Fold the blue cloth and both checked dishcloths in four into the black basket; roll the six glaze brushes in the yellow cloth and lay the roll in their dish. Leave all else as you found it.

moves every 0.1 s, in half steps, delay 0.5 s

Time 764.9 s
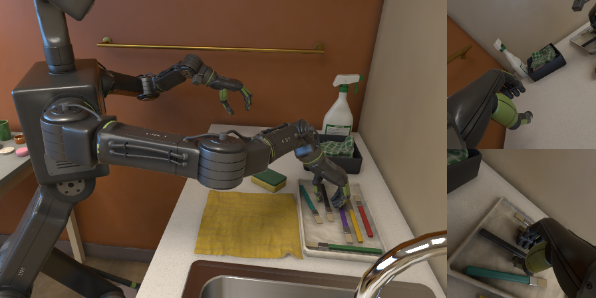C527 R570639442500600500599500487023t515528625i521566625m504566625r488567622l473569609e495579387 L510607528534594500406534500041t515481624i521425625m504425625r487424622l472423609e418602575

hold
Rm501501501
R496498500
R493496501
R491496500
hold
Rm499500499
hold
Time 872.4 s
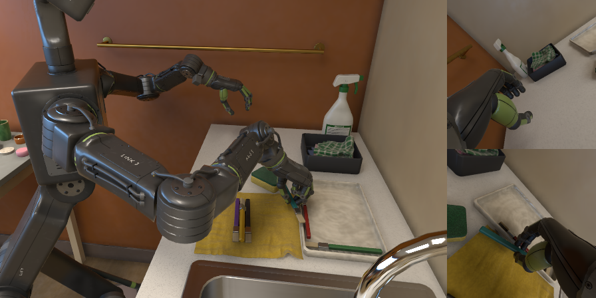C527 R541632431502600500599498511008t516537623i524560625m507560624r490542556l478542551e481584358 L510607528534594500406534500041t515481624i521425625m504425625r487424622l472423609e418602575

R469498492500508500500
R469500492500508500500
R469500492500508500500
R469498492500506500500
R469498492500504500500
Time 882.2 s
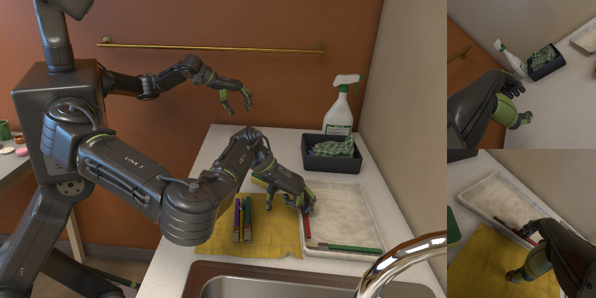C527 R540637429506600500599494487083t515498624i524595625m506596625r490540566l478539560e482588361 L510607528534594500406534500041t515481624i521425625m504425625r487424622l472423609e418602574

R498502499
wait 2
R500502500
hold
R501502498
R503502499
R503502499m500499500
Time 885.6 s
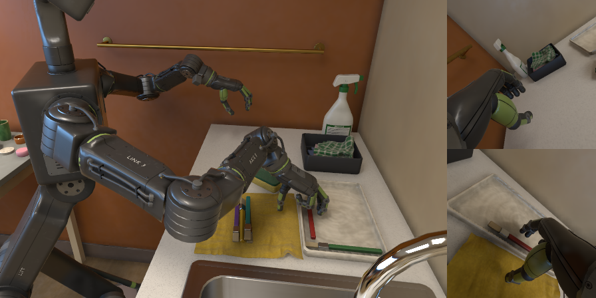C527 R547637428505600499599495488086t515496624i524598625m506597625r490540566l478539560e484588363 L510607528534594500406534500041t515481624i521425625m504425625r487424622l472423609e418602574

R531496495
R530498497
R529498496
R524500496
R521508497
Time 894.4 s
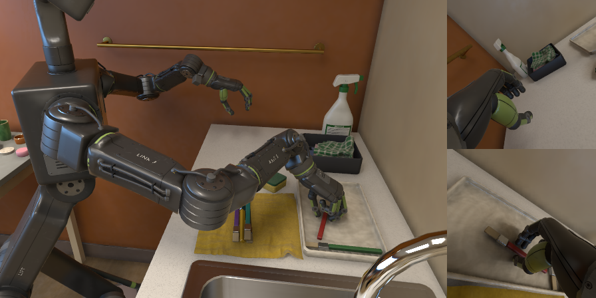C527 R564639426506600498595494468019t515530624i524564625m506564625r490540566l478539560e489591374 L510607528534594500406534500041t515481624i521425625m504425625r487424622l472423609e418602575

Rt500501500
Rt500506498i500498499m500498499r500500499l501500499
Rt501510497i499496499m500496499r500500497l501500497
Rt501511497i499495499m500495499
Rr500500497l501500497
Rr500500497l501500498
Ri500496499m499497499r500500497l500500498
Rr500500497l500500498
R498500499t500506499m500497499r500500497l500500498
Rl500501498
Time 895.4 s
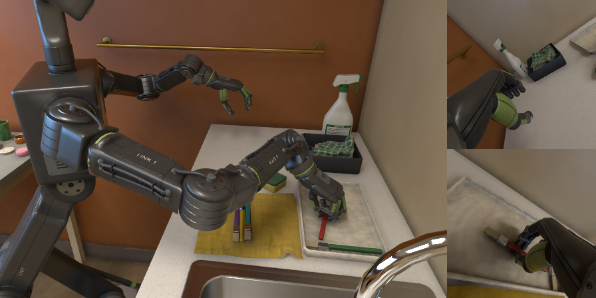C527 R564640426506600498595494468009t516537622i523562625m506561624r490540563l479539557e489591374 L510607528534594500406534500041t515481624i521425625m504425625r487424622l472423609e418602575

Rt501507498i499496499m500497499r500501498l500501498
hold
Ri499495499m500496499l500501499
Rr499501499
hold
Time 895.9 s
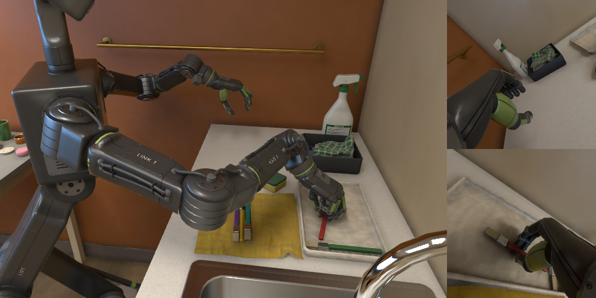C527 R564640426506600498595494468008t515537623i523561625m506560624r491540559l479539554e489591374 L510607528534594500406534500041t515481624i521425625m504425625r487424622l472423609e418602575

hold
Rt500508498r500502499l500501499
hold
R497498501
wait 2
R498494499
R498488499
R498484499
R497484501
R497484501
R498486499t501509497i500495499m499495498
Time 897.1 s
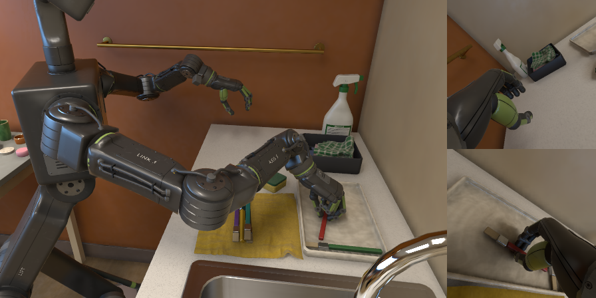C527 R564640426506600498595494468008t515537623i523560625m507560625r490543556l478542551e489591374 L510607528534594500406534500041t515481624i521425625m504425625r487424622l472423609e418602574

R498490499
hold
hold
hold
Rt501508498m500496499
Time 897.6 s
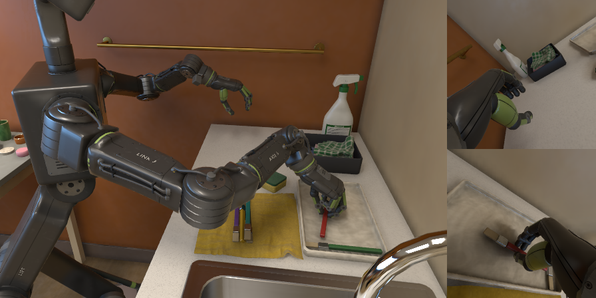C527 R564637426506600498595494468008t515537624i523560625m507560625r490543556l478542551e489590373 L510607528534594500406534500041t515481624i521425625m504425625r487424622l472423609e418602575

Rt501507498i499496499m500497499
Rt501506498
Ri499497499
Rt501505498m500498499l500500501
Ri500497499r500500501
hold
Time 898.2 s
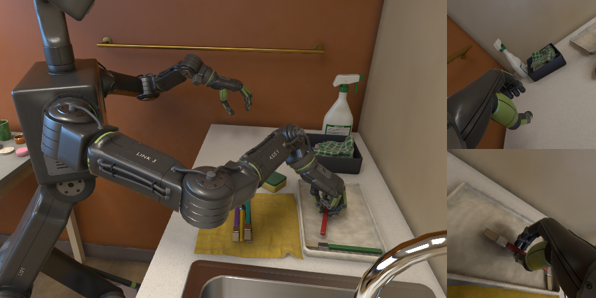C527 R564636426506600498595494468008t515537624i524560625m506560625r490543556l478542551e489590373 L510607528534594500406534500041t515481624i521425625m504425625r487424622l472423609e418602575

Rl501499501
R496496500
R489486499499498502500
R482478500499496502500r500499501
R476480500500494500500
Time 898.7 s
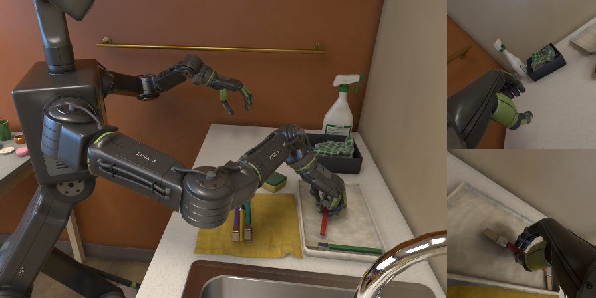C527 R564636426506600498595494468008t515536624i523560625m506560625r490543556l478542551e489590373 L510607528534594500406534500041t515481624i521425625m504425625r487424622l472423609e418602575

R471490500500494500500
R467496500500494500500
R465496499500494500500
R465496499500494500500
R465498499500494500500
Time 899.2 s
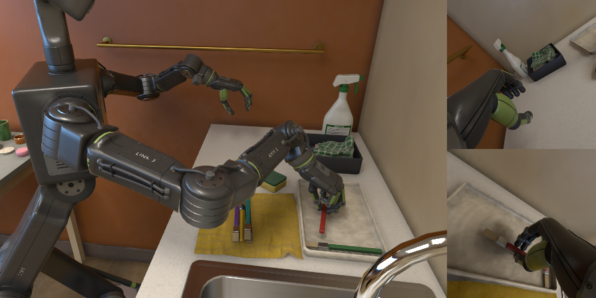C527 R562633426505600498595494470008t515536624i524560625m506560625r490543557l478541552e489589372 L510607528534594500406534500041t515481624i521425625m504425625r487424622l472423609e418602575

R464498501500494500500
R465496499500496500500
R467496500500496500500
R467498500500496500500e492494485
R467498500499496502500
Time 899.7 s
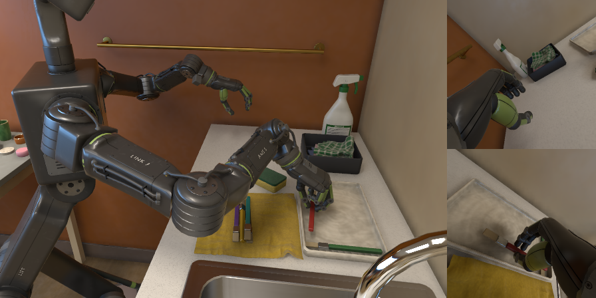C527 R553632426506600498597494475008t515536624i524560625m506560625r490542558l478541552e486589367 L510607528534594500406534500041t515481624i521425625m504425625r487424622l472423609e418602575

R465498499499496502500
R464498501502494501500
R467498500500494500500
R466498497500496500500
R465498499500496500500
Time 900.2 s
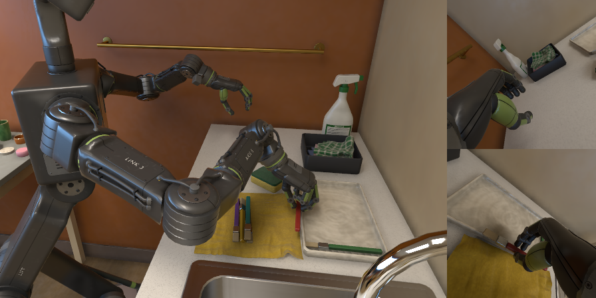C527 R544632426506600499598494480008t515536624i524560625m506560625r490542558l478541552e483589362 L510607528534594500406534500041t515481624i521425625m504425625r487424622l472423609e418602574

R467498500500496500500
R467498500500494500500
R467498500500494500500
R467498500500496500500
R464500501499496502500
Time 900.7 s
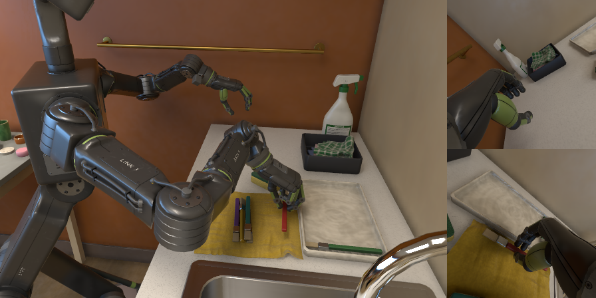C527 R535632426506600499599494484008t515536624i524560625m506560625r490542558l478541552e480588357 L510607528534594500406534500041t515481624i521425625m504425625r487424622l472423609e418602574

R465498499499496502500
R467498500
R466498502500498500500
R464498501
R464500501500498500500e496494494
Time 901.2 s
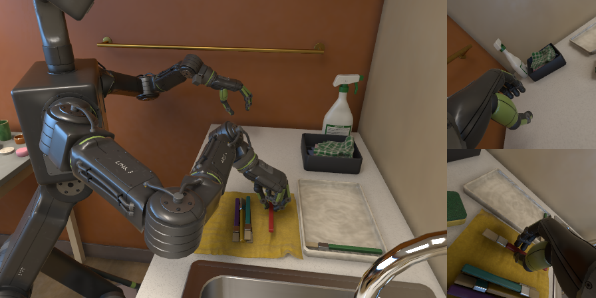C527 R527633425506600499599494489008t515536624i524560625m506560625r490542558l478541552e477588354 L510607528534594500406534500041t515481624i521425625m504425625r487424622l472423609e418602574

R466500502
R467498500500498500500
R467500500
R468502502500498500500
R471508501
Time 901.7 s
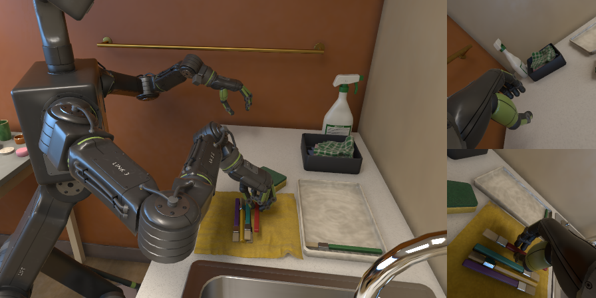C527 R517633425505600499599495491008t515536624i524560625m506560625r490542558l478541552e475588352 L510607528534594500406534500041t515481624i521425625m504425625r487424622l472423609e418602574

R475514501
R484508501
hold
hold
hold
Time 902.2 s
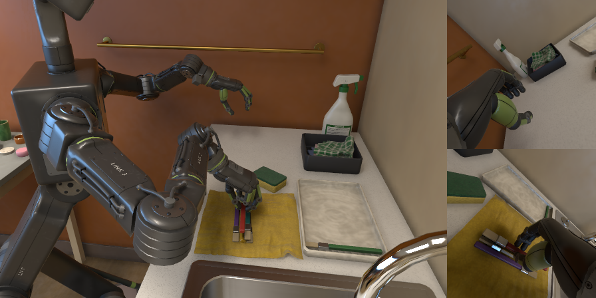C527 R509633426506600499600494493008t515536624i524560625m506560625r490542558l478541552e474588351 L510607528534594500406534500041t515481624i521425625m504425625r487424622l472423609e418602574

R498500499
R498504499501500498500
R496506500
R496504500
R497504501t502505499i499497499
R498506499
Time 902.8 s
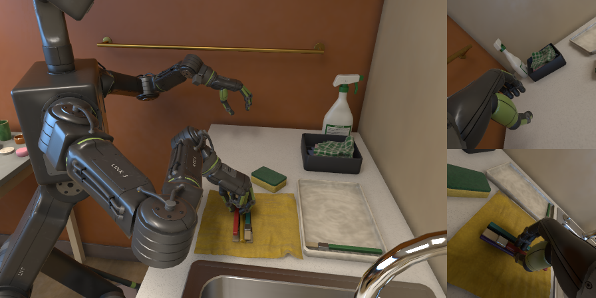C527 R505635426506600499600494493008t515536624i524560625m506560625r490542558l478541552e474589351 L510607528534594500406534500041t515481624i521425625m504425625r487424622l472423609e418602574

R498506499
R498504499
R497502501
hold
hold
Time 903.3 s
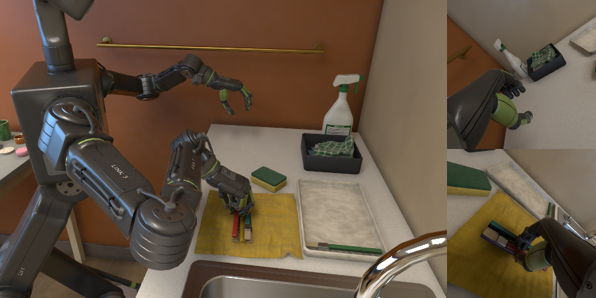C527 R505637426506600500600494493008t516536624i523560625m506560625r490542558l478541552e473590350 L510607528534594500406534500041t515481624i521425625m504425625r487424622l472423609e418602574

hold
hold
hold
hold
R498498499
hold
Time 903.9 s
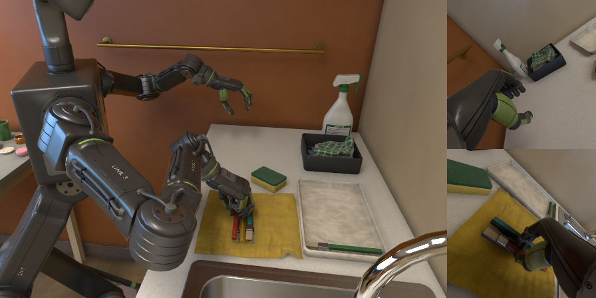C527 R505639426506600500600494493008t516536624i523560625m506560625r490542558l478541552e473591350 L510607528534594500406534500041t515481624i521425625m504425625r487424622l472423609e418602574

Rt500503499i500498499m500499500
R497498501t499500500i500499500m500499500
R496498500t500498500i500502500m500502500
R495498502t500497500i500503500m500503500
R496498500m500503500
Rt500498500m500501500
R498496499
R497492501
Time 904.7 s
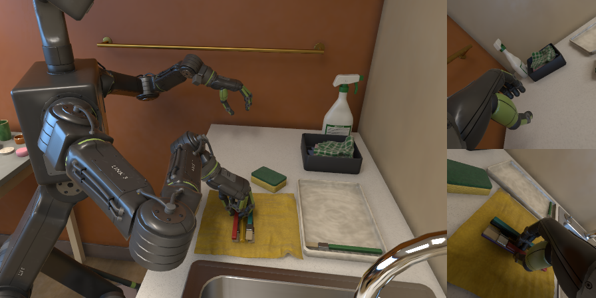C527 R505638426506600500600494493009t515536624i523560625m506560625r490542558l478541552e473591350 L510607528534594500406534500041t515481624i521425625m504425625r487424622l472423609e418602574

R497486501t500499500r500500502l500499502
R497480501t500498500m500501500l500499504
R498476499r500497504l500499503
R498474499r500497504
R498480499l500500502
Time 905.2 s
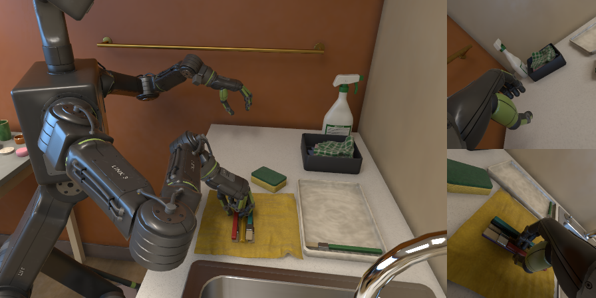C527 R505638426506600500600494493015t515533624i523563625m506563625r490542558l478541552e473591350 L510607528534594500406534500041t515481624i521425625m504425625r487424622l472423609e418602574

R497490501r500500502
hold
Rr500501501l500500502
Rr500501501
R511492496500494500500t500487500i500513500m500512500r500501502l501499502
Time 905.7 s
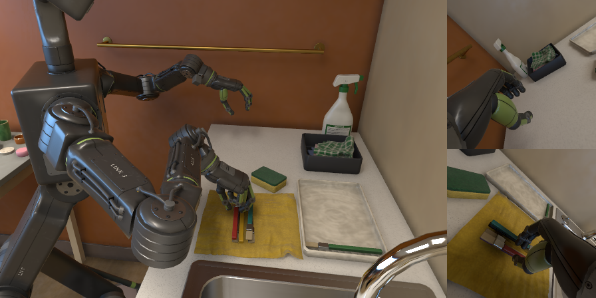C527 R505633426506600500600494493017t515531624i523563625m506564625r490539562l478540556e474589350 L510607528534594500406534500041t515481624i521425625m504425625r487424622l472423609e418602574

R530484492499482502500t500475500i500524500m500523500
R542482487499476502500t500478500i500522500m500522500
R544486486500474500500
R542490487500472500500
R538494489500472500500
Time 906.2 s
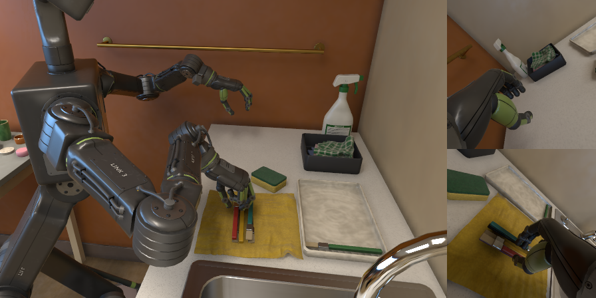C527 R504632426506600500600494493017t515531624i523563625m506564625r490540564l478540559e474589351 L510607528534594500406534500041t515481624i521425625m504425625r487424622l472423609e418602574

R536498489500474500500
R535498488500474500500
R534496490500474500500
R534496490500474500500
R532498489500474500500
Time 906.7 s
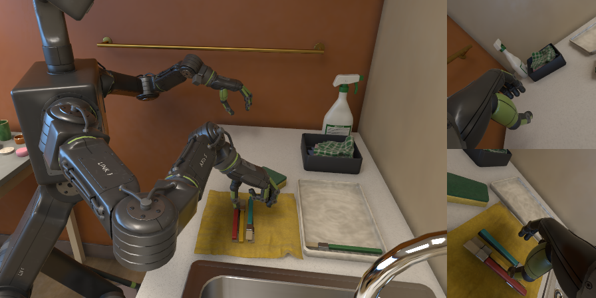C527 R516629423505600500598495517067t515506624i524588625m506588625r490540566l479539560e468584344 L510607528534594500406534500041t515481624i521425625m504425625r487424622l472423609e418602574

R529498490500474500500
R529498490500474500500
R529498490500474500500
R529498490500474500500
R531496490501472498500
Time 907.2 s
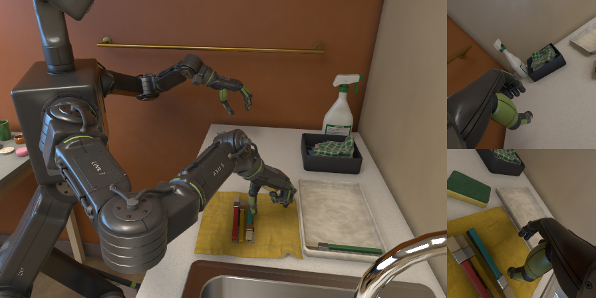C527 R527629420504600501591496541067t515506624i524588625m506588625r490540566l479539560e465582341 L510607528534594500406534500041t515481624i521425625m504425625r487424622l472423609e418602574

R531496490501472498500
R530498488500474500500
R532498489500474500500
R533498487498474499500e524500520
R533498487498474499500
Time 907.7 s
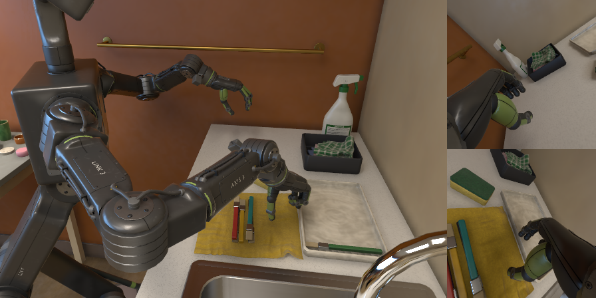C527 R535629417503600502579496561067t515506624i524588625m506588625r490540566l479539560e466582342 L510607528534594500406534500041t515481624i521425625m504425625r487424622l472423609e418602574

R535498488500472500500
R537498487500472500500
R538500485498474499500
R544500483498474499500
R546502482500474500500
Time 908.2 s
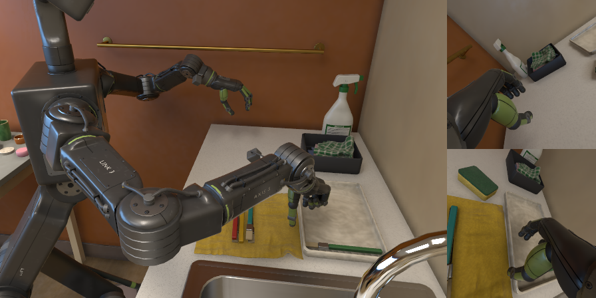C527 R545629413502600503560496580067t515506624i524588625m506588625r490540566l479539560e470583346 L510607528534594500406534500041t515481624i521425625m504425625r487424622l472423609e418602574

R546504482500474500500
R544508481500474500500
R536512484498478499500
R522514491499486497500
R514518493499492497500
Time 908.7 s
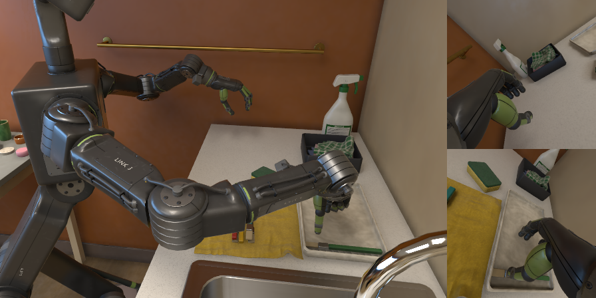C527 R557629409501600503537497593067t515506624i524588625m506588625r490540566l479539560e479585355 L510607528534594500406534500041t515481624i521425625m504425625r487424622l472423609e418602574

R507518495500494500500
R501508498e525480578
Re511488543
R494498499498500499500
hold
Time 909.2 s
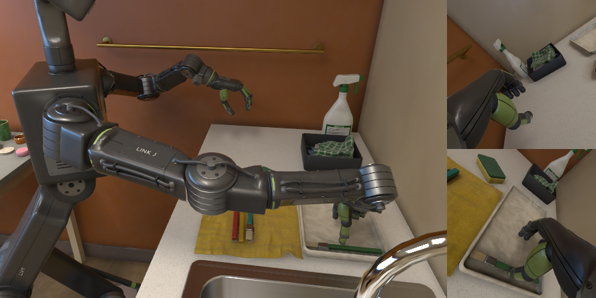C527 R567633405501600504519496598067t515506624i524588625m506588625r490540566l479539560e491584376 L510607528534594500406534500041t515481624i521425625m504425625r487424622l472423609e418602575

hold
hold
hold
R494498504
R494502504
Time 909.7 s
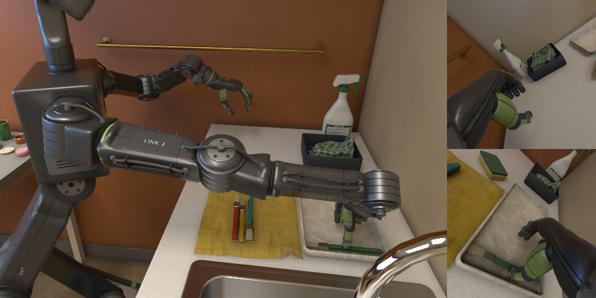C527 R569635405501600504516496599067t515506624i524588625m506588625r490540566l479539560e495581389 L510607528534594500406534500041t515481624i521425625m504425625r487424622l472423609e418602575

R493504501
R494504499
R494502499
R495504502e504496515
R495504502e507494523
